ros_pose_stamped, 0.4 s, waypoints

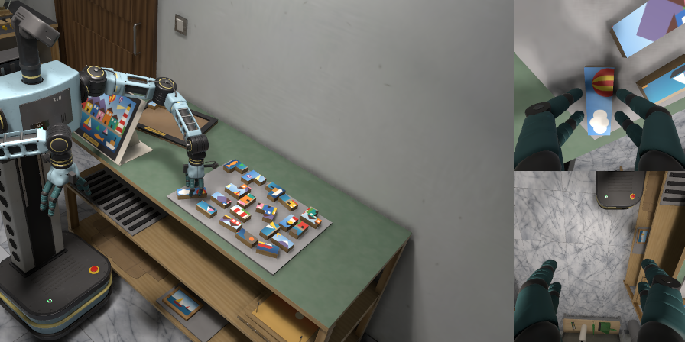R 461 -192 290, 0 0 -100, 0 100 0, 112, tips 19 -66 131, 19 66 131, -19 66 131, -19 -66 131. L 514 351 46, 0 0 -100, 79 -61 0, 45, tips 18 31 131, 19 -31 131, -19 -30 131, -19 30 131. Base. Camera 1455 -839 1301, -39 70 -59, 81 57 15
right_pose: {position: {x: 0.4613, y: -0.1918, z: 0.2902}, orientation: {x: 0.000, y: -1.000, z: 0.000, w: 0.001}}
right_gripper: {position: 0.1117}
right_thumb: {thumb_x: 0.0186, thumb_y: -0.0658, thumb_z: 0.1312}
right_index: {index_x: 0.0186, index_y: 0.0657, index_z: 0.1312}
right_middle: {middle_x: -0.0186, middle_y: 0.0657, middle_z: 0.1312}
right_ring: {ring_x: -0.0186, ring_y: -0.0657, ring_z: 0.1312}
left_pose: {position: {x: 0.5140, y: 0.3512, z: 0.0456}, orientation: {x: 0.897, y: 0.443, z: 0.001, w: 0.002}}
left_gripper: {position: 0.0450}
left_thumb: {thumb_x: 0.0183, thumb_y: 0.0306, thumb_z: 0.1313}
left_index: {index_x: 0.0186, index_y: -0.0306, index_z: 0.1312}
left_middle: {middle_x: -0.0186, middle_y: -0.0303, middle_z: 0.1312}
left_ring: {ring_x: -0.0186, ring_y: 0.0305, ring_z: 0.1307}
base: {forward: 0.0000, left: 0.0000, turn_left: 0.000}

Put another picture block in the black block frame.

right_pose: {position: {x: 0.4612, y: -0.1919, z: 0.2902}, orientation: {x: 0.000, y: -1.000, z: 0.000, w: 0.000}}
left_pose: {position: {x: 0.5130, y: 0.3513, z: 0.0338}, orientation: {x: 0.897, y: 0.442, z: 0.001, w: 0.002}}
left_gripper: {position: 0.0445}
left_thumb: {thumb_x: 0.0191, thumb_y: 0.0308, thumb_z: 0.1309}
left_index: {index_x: 0.0186, index_y: -0.0306, index_z: 0.1305}
left_middle: {middle_x: -0.0186, middle_y: -0.0304, middle_z: 0.1305}
left_ring: {ring_x: -0.0186, ring_y: 0.0308, ring_z: 0.1308}
